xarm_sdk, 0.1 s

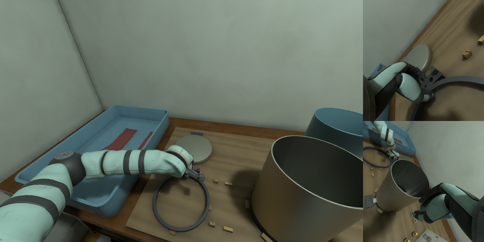R 383 -328 1115, 0 0 -100, 87 50 0, 22, tips 13 23 104, 17 57 105, 3 56 105. L 532 113 835, 0 0 -100, -100 1 0, 26, tips 13 -19 104, 18 -58 105, 3 -58 105. Base. Camera 182 23 1333, 79 24 -56, 26 -96 -5
right.set_servo_cartesian([383.1, -328.0, 1114.7, 179.9, 0.2, 120.0])
right.set_gripper_position(227)
right.move_thumb(12.6, 22.5, 104.1)
right.move_index(17.4, 56.8, 105.3)
right.move_middle(3.1, 56.4, 105.3)
left.set_servo_cartesian([531.9, 113.0, 835.0, -179.8, 0.2, -90.6])
left.set_gripper_position(277)
left.move_thumb(12.7, -19.4, 104.1)
left.move_index(18.4, -58.0, 105.1)
left.move_middle(3.0, -58.5, 105.0)
base.move(0.0, 0.0, 0.0)

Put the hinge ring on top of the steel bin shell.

right.set_gripper_position(234)
right.move_thumb(12.5, 22.4, 104.1)
right.move_index(17.2, 57.4, 105.2)
left.set_servo_cartesian([531.9, 112.7, 851.2, -179.8, 0.2, -90.6])
left.set_gripper_position(119)
left.move_thumb(15.5, -45.2, 95.0)
left.move_index(17.4, -40.4, 99.2)
left.move_middle(3.3, -48.3, 101.5)
base.move(0.1, 0.2, 0.0)
